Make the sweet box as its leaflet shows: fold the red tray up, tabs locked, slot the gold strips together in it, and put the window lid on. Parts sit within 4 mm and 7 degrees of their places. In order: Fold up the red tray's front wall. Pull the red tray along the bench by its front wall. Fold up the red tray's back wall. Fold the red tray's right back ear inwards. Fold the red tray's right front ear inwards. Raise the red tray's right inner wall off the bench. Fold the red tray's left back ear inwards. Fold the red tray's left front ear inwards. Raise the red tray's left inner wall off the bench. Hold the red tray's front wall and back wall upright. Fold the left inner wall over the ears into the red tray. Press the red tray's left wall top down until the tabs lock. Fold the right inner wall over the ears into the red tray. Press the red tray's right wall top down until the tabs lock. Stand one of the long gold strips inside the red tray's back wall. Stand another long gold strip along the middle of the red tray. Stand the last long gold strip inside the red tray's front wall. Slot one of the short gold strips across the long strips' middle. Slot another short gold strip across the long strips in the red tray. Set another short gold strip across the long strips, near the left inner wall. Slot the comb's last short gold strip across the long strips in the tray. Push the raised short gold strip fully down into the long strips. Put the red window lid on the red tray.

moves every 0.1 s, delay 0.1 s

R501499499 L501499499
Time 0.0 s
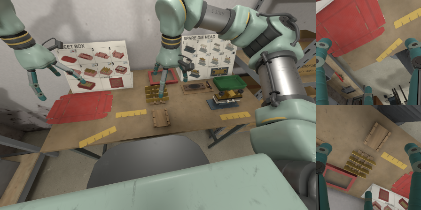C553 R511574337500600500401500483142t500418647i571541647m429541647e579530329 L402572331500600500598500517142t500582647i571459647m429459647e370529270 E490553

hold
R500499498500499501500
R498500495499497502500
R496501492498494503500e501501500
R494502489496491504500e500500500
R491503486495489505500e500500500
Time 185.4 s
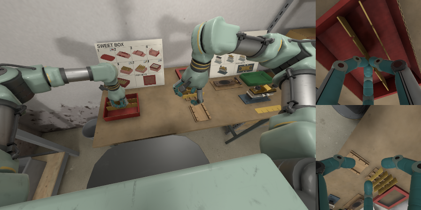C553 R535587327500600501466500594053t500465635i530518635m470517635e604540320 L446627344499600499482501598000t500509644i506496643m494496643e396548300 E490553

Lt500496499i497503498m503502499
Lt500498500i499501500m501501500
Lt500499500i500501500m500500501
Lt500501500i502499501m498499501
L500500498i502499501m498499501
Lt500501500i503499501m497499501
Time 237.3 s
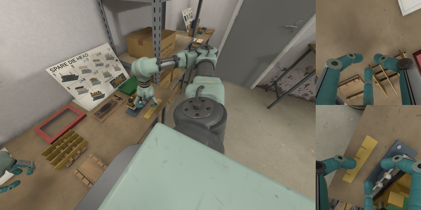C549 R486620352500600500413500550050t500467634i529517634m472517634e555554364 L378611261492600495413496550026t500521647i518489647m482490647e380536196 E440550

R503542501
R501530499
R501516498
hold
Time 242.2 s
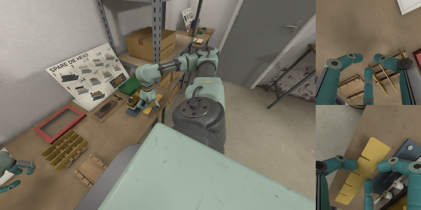C549 R487622353500600499414501551039t500469632i522514631m477514632e557555364 L380610261493600497416495555026t500521647i518489647m482490647e380536193 E440550

R466449476488514501500 L517481497509523497500
R452462468483519500500 L518481497510523498500
R444474465480522500500 L518481498510523499500
R440481463478524498500 L518482498510524499500
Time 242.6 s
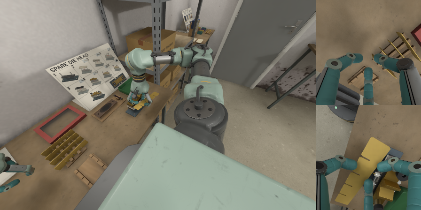C549 R474608345497599483425509565039t500469632i522514631m477514632e544555367 L385604261496599509433490574026t500521647i518489647m482490647e380537186 E440550

R440484462477525497500 L518481498510524500500
R440484461477524496500 L518481497511524500500
R440484461477524495500 L518481496511523501500
R440485460477523494500 L519481497511523502500
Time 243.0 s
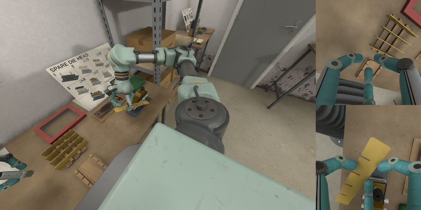C549 R454603332494591460446531578039t500469632i522514631m477514632e527557369 L391598261500598522455481587026t500521647i518489647m482490647e380539179 E440550

R439485461476522492500 L518481497511522503500
R439486461476521491500 L518482498511522503500
R439486461476520489500 L518482498512522504500
R440486461476519488500 L519482500512522505500
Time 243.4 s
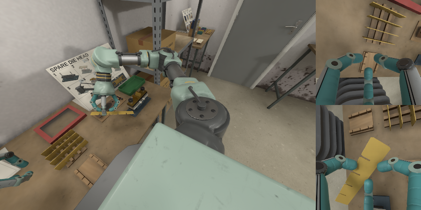C549 R437599320491580441467553578039t500469632i522514631m477514632e513559368 L396593261503595532476470592026t500521647i518489647m482490647e380541175 E440550

R440486461475518487500 L520481503512522505500
R441486460475518487500 L520482508512521506500
R442489459476516486500 L520483513511520506500
R448495456479513487500 L518486519510516505500
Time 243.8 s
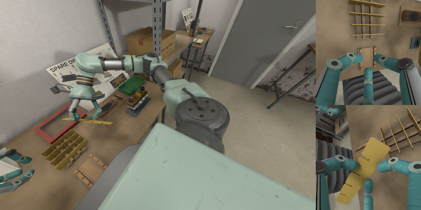C549 R415594306487561422494579562039t500469632i522514631m477514632e492563362 L403587264507590544503456590026t500521647i518489647m482490647e381544171 E440550

R456503453483510489500 L516489524507512504500
R468512451489507493500 L512493528505507502500
R478517453494504496500 L510496528
R489514466 L507498521
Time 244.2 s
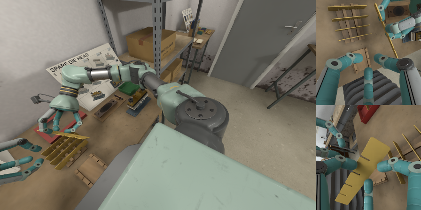C549 R402596290486549414508587549039t500469632i522514631m477514632e480569355 L408584272509587549515450585026t500521647i518489647m482490647e380545178 E440550

R496507481499501500500
R500502493
hold
hold
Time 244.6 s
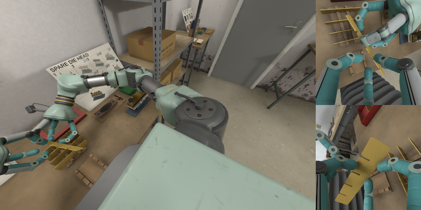C549 R401599285486549414509587548039t500469632i522514631m477514632e478571353 L408584275509587549515450585026t500521647i518489647m482490647e380545181 E440550

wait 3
R502499500
L501499499500501501500
R502499500
hold
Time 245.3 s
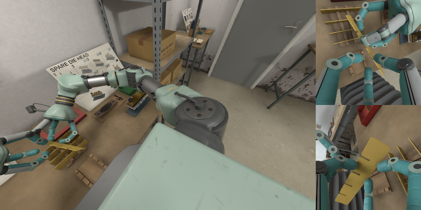C549 R401599286485548414509587548039t500469632i522514631m477514632e478571353 L408584275509587549515450585026t500521647i518489647m482490647e380545181 E440550

L501499500500500500500
hold
hold
L502507505501500500500t500498499i496502498m503502499
L502515510t500493497i490506495m509505496
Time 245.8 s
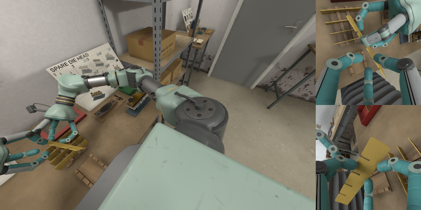C549 R401599286485548414509587548039t500469632i522514631m477514632e478571353 L408584275509587549515450585026t500521646i518490647m482490647e380545182 E440550

L502521513t500497499i496502498m504502498
L502520512t500493498i491505496m509505496
L502516510t500504502i504498503m496498502
L503511507t500503502i506497503m495497503
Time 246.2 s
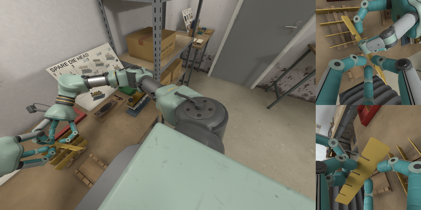C549 R401599286485548414509587548039t500469632i522514631m477514632e478571353 L409591280509586550515449585010t500515645i510494643m489494643e380551185 E440550

L503506504t500504502
L502502501
hold
hold
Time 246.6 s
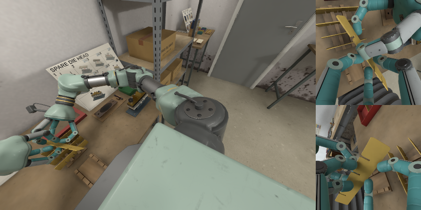C549 R401599286485548414509587548039t500469632i522514631m477514632e478571353 L409593281509586550515449585022t500519647i516491646m483491647e379552187 E440550

Lt500496500i497502500m504502500
Lt500495500i496502500
Lt500495500i496502500m505503500
Lt500495500i496502500m505503500
Lt500495500i496502500m505503500
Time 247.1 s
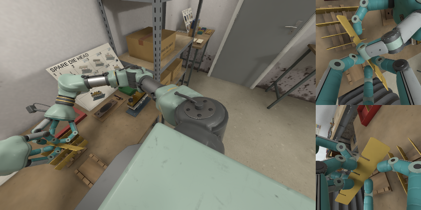C549 R401599286485548414509587548039t500469632i522514631m477514632e478571353 L409593281509586550515449585013t500514647i513493647m488493647e380552186 E440550

Lt500495500i496503500m505503500
Lt500500499i495503500m505503500
Lt500501500i495503500m505503500
Lt500497499i498501499m503502498
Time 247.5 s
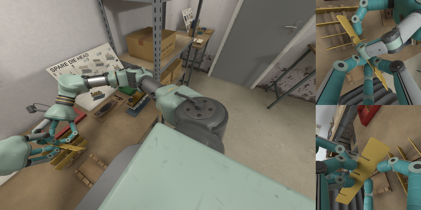C549 R401599286485549414509587548039t500469632i522514631m477514632e478571353 L409593281509586550515449585005t500511647i509495647m492495648e380552186 E440550

Li500500499m501501498
Li499501498m501502498
Li499501499m501502499
Lt500497499
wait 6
Rt500503500i498498500
Rt500500501i502500502m499500501
